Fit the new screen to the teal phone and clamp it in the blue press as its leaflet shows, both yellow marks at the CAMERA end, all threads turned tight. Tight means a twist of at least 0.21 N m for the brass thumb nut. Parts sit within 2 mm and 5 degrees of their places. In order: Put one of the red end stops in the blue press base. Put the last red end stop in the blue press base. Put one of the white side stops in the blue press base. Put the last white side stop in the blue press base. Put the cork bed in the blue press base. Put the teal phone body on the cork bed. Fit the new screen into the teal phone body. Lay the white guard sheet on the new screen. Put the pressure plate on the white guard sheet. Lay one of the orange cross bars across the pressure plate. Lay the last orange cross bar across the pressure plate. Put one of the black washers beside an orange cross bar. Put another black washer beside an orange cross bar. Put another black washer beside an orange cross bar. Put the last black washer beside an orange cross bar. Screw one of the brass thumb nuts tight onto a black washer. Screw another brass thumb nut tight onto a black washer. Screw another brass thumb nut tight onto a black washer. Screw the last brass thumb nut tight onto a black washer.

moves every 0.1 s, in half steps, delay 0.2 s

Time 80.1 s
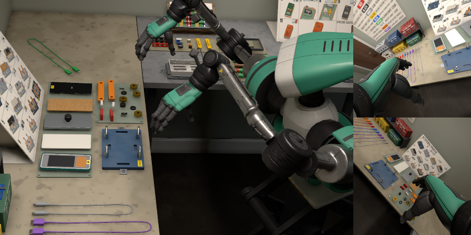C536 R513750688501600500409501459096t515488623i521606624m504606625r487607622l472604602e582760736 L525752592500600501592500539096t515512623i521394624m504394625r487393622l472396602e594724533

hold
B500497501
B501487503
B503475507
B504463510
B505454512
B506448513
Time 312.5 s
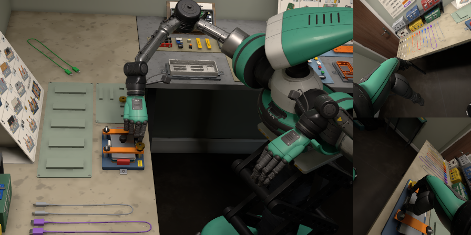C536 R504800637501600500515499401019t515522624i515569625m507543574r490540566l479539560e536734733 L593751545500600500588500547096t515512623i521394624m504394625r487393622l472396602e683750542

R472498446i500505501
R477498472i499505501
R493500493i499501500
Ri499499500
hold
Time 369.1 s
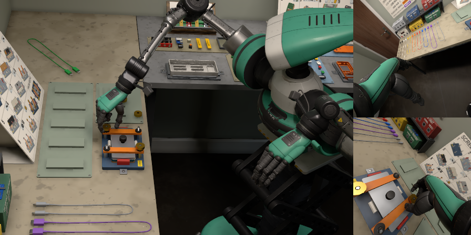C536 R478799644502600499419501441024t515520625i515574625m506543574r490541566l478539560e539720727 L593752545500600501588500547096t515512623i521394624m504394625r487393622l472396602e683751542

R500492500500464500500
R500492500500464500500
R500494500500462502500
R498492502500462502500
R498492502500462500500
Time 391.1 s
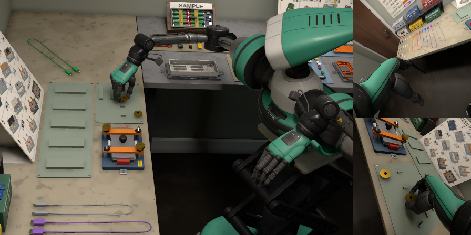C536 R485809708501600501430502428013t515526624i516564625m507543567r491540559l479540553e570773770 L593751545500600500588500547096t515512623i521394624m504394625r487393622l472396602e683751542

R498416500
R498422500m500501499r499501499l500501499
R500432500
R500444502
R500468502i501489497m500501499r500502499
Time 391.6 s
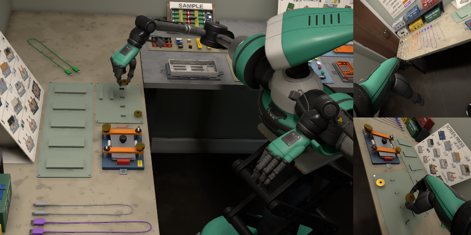C536 R485791708501600501430501428013t515526624i516564625m507543564r491541557l479541551e566768769 L593751545500600500588500547096t515512623i521394624m504394625r487393622l472396602e683751542

R500488500
hold
hold
hold
hold
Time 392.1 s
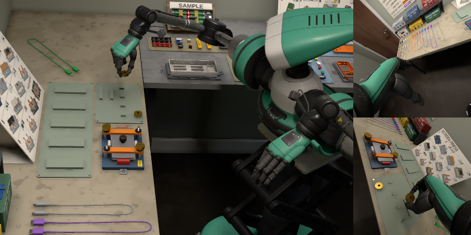C536 R485782708501600501430502428013t515526624i515564626m507545562r490543556l478542551e565765769 L593751545500600500588500547096t515512623i521394624m504394625r487393622l472396602e683751542

R500500500
R498502500500502502500
R498504500e500510498
R498506498500504500500e495514495
R497506494e493518493
R497506492500502500500e492522491
R498506486500502500500e490522490
R496506478e485520486
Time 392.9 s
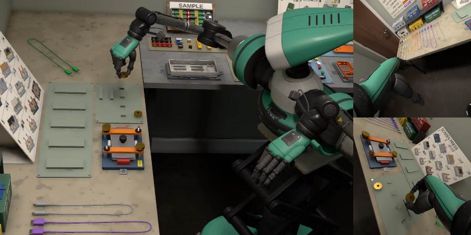C536 R484783708501600501429502430013t515526624i515564626m507545562r490543556l478542551e564768768 L593751545500600500588500547096t515512623i521394624m504394625r487393622l472396602e683751542

R495508472500500500500e483520485
R494502465e478518481
R495500458498498502500e476512482
R496498454498496502500e474510478
R496494454500494500500e471510475
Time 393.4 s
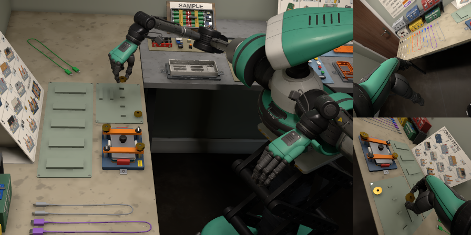C536 R483785703501600501428502431013t515526624i515564626m507545562r490543556l478542551e560773764 L593751545500600500588500547096t515512623i521394624m504394625r487393622l472396602e683751542

R497488450500494500500e466510469
R497488446498492500500e463512466
R498484441498490500500
R499478439498490502500
R501472437500490502500e460498458
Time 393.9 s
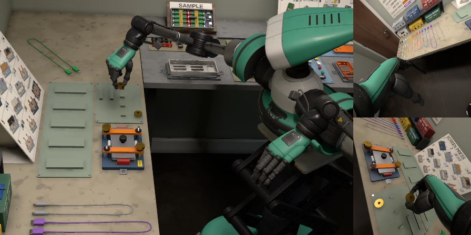C536 R482784690501600501431501427013t515526624i515564626m507545562r490543556l478542551e552775757 L593752545500600500588500547096t515512623i521394624m504394625r487393622l472396602e683751542

R503468437500490500500e462490460
R503466438498490500500e465484462
R506466442498492500500e469482465
R507466446500492500500e472480466
R506466452500492500500e474478470
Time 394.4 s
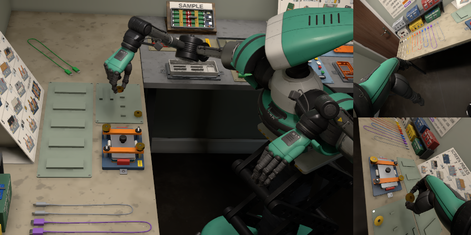C536 R482777675500600501438501421013t515526624i515564626m507545562r490543556l478542551e542774747 L593751545500600500588500547096t515512623i521394624m504394625r487393622l472396602e683751542

R507468460498494500500e480478477
R507472468498496502500e485480482
R506476475e489482486
R505482483498498500500e492486489
R504488489e495492493
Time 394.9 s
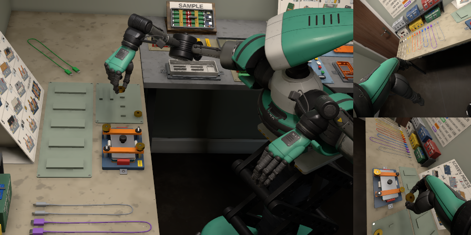C536 R484769663500600500443500418013t515526624i515564626m507545562r490543556l478542551e536769739 L593752545500600501588500547096t515512623i521394624m504394625r487393622l472396602e683751542

R501496496500498500500e497496496
R500498498
hold
hold
R499500496
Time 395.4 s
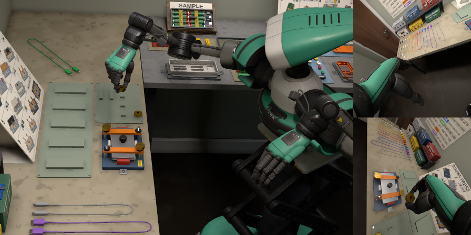C536 R485767660500600500444500417013t515526624i515564626m507545562r490543556l478542551e535767737 L593751545500600500588500547096t515512623i521394624m504394625r487393622l472396602e683751542

R495500474500494500500
R489498447500484500500
R482498422500474500500
R479500406500466500500
R479506404500462500500
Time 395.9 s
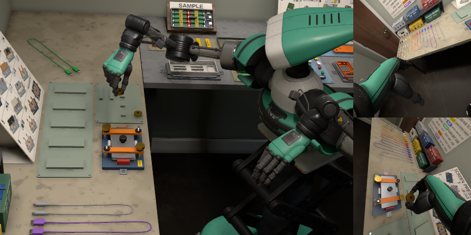C536 R483767653500600500451500413013t515526624i515564626m507545562r490543556l478542551e533767732 L593751545500600500588500547096t515512623i521394624m504394625r487393622l472396602e683751542

R482516410500460502500
R484538424500460502500
R487558437498460500500
R488576455498462500500
R492584469500464500500
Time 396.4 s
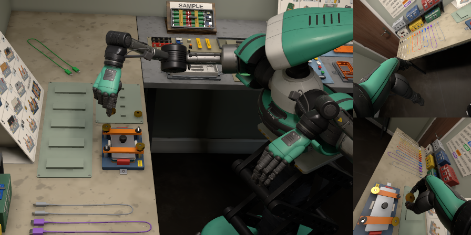C536 R479773631501600500483501401013t515526624i515564626m507545562r490543556l478542551e527765710 L593751545500600500588500547096t515512623i521394624m504394625r487393622l472396602e683751542

R495578483500470500500
R499566492500476500500
R500550498498484500500
R500534500498490502500
R500516500
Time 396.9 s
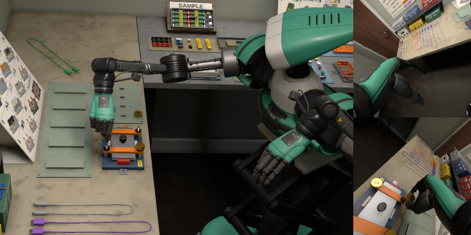C536 R477792624502600500511500401013t515526624i515564626m507545562r490543556l478542551e528770701 L593751545500600500588500547096t515512623i521394624m504394625r487393622l472396602e683751542

R500504500500500500500
hold
hold
hold
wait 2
R502500500502500500500
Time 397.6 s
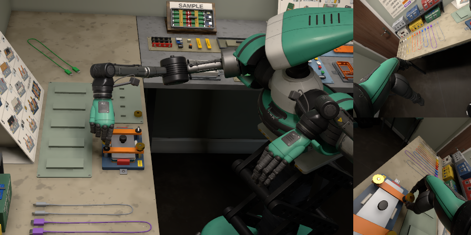C536 R477795624502600499513499401013t515526624i515564626m507545562r490543556l478542551e529772700 L593751545500600500588500547096t515512623i521394624m504394625r487393622l472396602e683751542

R502504498502498502500
R502506498502498502500
R502508500
R502508500t500513496
R502510500
R500508500
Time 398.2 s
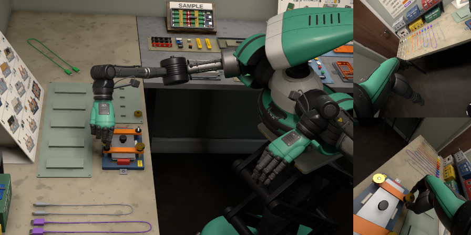C536 R477797624501600501514501401013t515526624i515564626m507545562r490543556l478542551e529772700 L593751545500600501588500547096t515512623i521394624m504394625r487393622l472396602e683751542

R500508502
R500506500
hold
R500500500
hold
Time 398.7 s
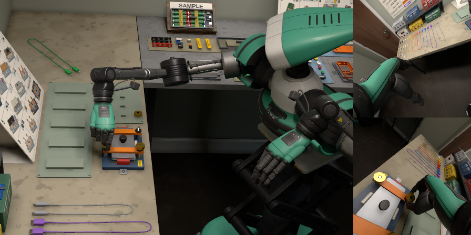C536 R477799624501600501514500401013t514526624i515564626m507545562r490543556l478542551e529774700 L593751545500600500588500547096t515512623i521394624m504394625r487393622l472396602e683751542

hold
R476500512t501506499i501494499
R454500528t499500500i500499500
R458502550500500500500t499498500i500500499
R486502561t499494500i500499499
R524502553t500495500i500502500e504524568
R552498529498500500500t500495500i500504500m500500501e508528570
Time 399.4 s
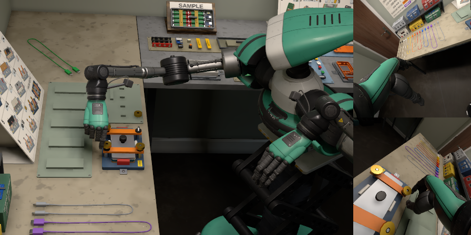C536 R472799628501600500515500401012t514528624i515566626m507545562r490543556l478542551e529771699 L593752545500600501588500547096t515512623i521394624m504394625r487393622l472396602e684751542

R556500494i500506500m500499505r500499502l500499501
R542500462500500498500t500500501i500506500
R507502448i500505500m500499504l500499501
R471500448i499507500r500500502l500500501
R446498473i499505500l500500501
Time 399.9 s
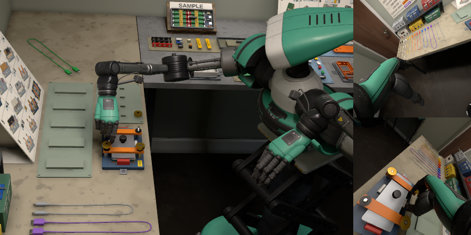C536 R481799633501600500514500401019t514522624i515567625m507544566r490542557l478541551e530777711 L593751545500600500588500547096t515512623i521394624m504394625r487393622l472396602e683751542

R440498505500502502500l501500501
R462500537i500499501m500500501r500500502l501500501
R491498554i500497501m500500502l500500503
R527500548500500500500i500497500m499500504r500500503l500500503
R552500527l500500503
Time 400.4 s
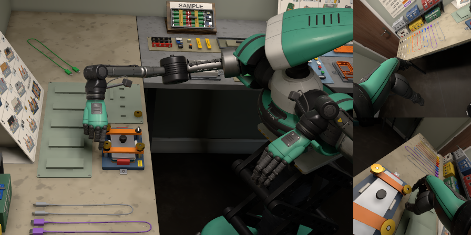C536 R471799629502600500514499401021t514523625i515575625m507544568r490542559l478541553e528771700 L593752545500600501588500547096t515512623i521394624m504394625r487393622l472396602e683751542

R557502492i501498500r500500502
R546502461t501499500i501501500m500500501
R511500445i501503500r500499501l500499501
R474500446i500505501
R446500471i499507501r500499501
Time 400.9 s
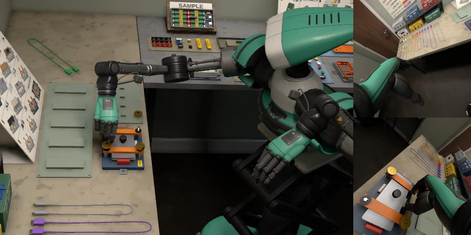C536 R480799633501600500514500401017t514523625i516567625m506543572r490542563l478541556e530777710 L593751546500600500588500547096t515512623i521394624m504394625r487393622l472396602e683751542

R437500501i498505501r500499501l501499501
R458502536i498500500
R491498554i499499500
R527498550i500497499m500500501r500500501l500500501e504524570
R552500527
